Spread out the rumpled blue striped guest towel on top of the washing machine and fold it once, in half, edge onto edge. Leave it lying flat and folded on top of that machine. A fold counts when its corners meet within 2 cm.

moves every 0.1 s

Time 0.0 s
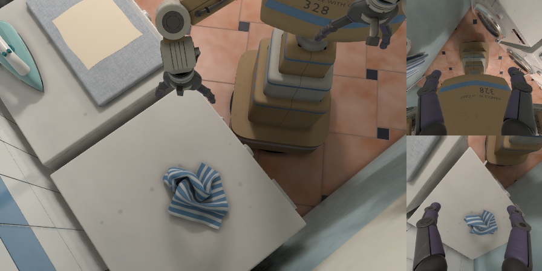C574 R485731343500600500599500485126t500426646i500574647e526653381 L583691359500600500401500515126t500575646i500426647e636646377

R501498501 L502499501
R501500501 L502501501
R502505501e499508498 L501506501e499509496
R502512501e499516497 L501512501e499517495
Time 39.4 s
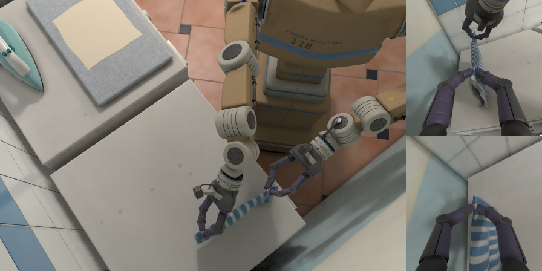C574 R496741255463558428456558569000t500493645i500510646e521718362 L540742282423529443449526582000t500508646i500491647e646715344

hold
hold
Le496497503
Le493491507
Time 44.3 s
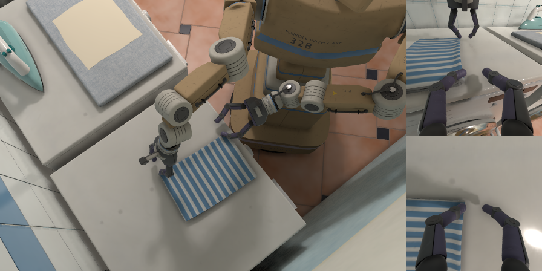C574 R461779306470594482448499585030t500477646i500523646e514716363 L511780336410527466463493593030t500524646i500477646e627744344

R502474500 L502473499
R506466493498499502500e486486511 L507466492499499500500i500492500
R512466483496498504500 L513465483499498499500
R519472472494497507500 L520471472498496499500
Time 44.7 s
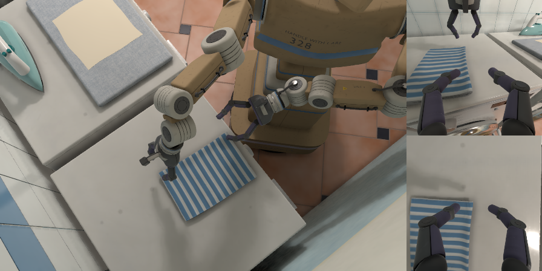C574 R464766300467592478447501585054t500464646i500535646e511711367 L514767331411527464461495592054t500536646i500465646e631737343

R522480464493496509500 L524478464498495499500
R523485460492495509500 L526484462498494499500
R523486460491496509500 L526484461498494499500
R522486462491496509500 L524485464497495499500
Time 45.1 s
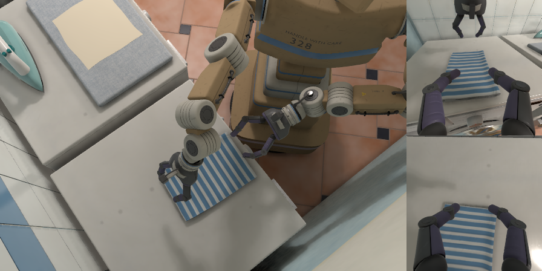C574 R473760284457584466442503581055t500464646i500535646e513714365 L525760315414528456454498589054t500536646i500465646e640731340

R521487465492496508500 L523485466497495499500
R517489472494496507500 L519488472498495499500
R512492481495497505500 L514491480
R507495491 L507494491
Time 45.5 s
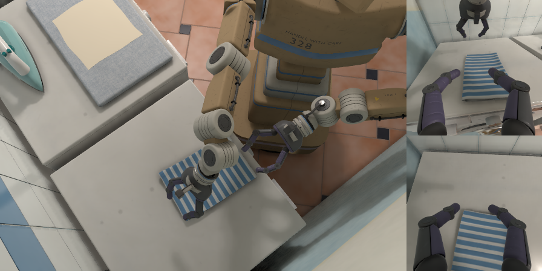C574 R479756272453577458438505578055t500464646i500535646e514721362 L532756304417528451449501586054t500536646i500465646e646729339

L503497498
R501499502499500501500
hold
hold
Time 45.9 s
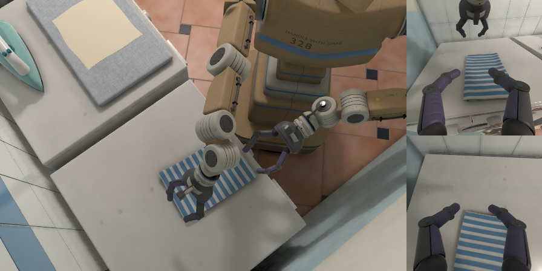C574 R479756271452577457438505578055t500464646i500535646e514721361 L532756304417528451449501586054t500536646i500465646e647728339

hold
hold
R501499505
R501499506
L502498501
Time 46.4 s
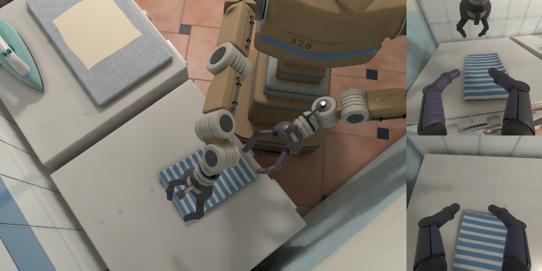C574 R479756272452577457438505578055t500464646i500535646e514721362 L532756304417528451449501586054t500536646i500465646e647728339

R502499504500500500500
hold
hold
L501499501
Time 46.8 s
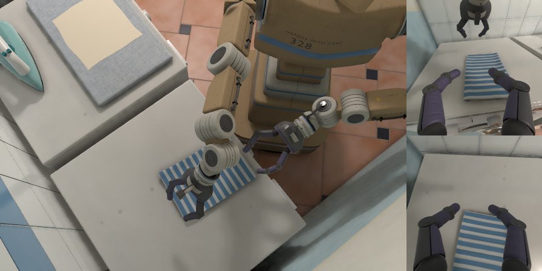C574 R479756272452577457438504578055t500464646i500535646e514721362 L532756304417528451449501586054t500536646i500465646e647728339

hold
hold
hold
hold
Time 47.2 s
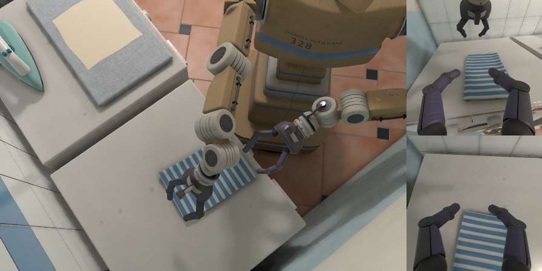C574 R479756272452577457438505578055t500464646i500535646e514721362 L532756304417528451449501586054t500536646i500465646e647728339

hold
hold
hold
hold
